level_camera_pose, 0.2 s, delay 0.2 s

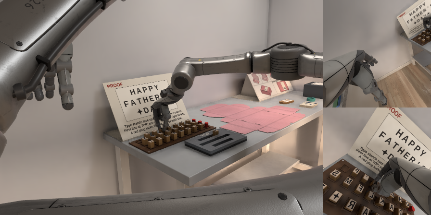R -14 330 951, 0 100 0, -63 0 77, 2, tips 16 38 134, 17 65 135, 7 47 78, -11 43 69. L -184 84 432, 0 100 0, 68 0 -73, 104, tips 9 10 133, 25 -112 135, 6 -113 135, -11 -113 131. Base. Camera 364, -1 25 97, 100 5 0
R497582488500600500437500577002t500500500i500500500m500500500r500500500 L454521358500600500568500427104t500500500i500500500m500500500r500500500 B500500500

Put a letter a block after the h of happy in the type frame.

R499573487500600500437500578000t502520492i503481492m500500496r500500496
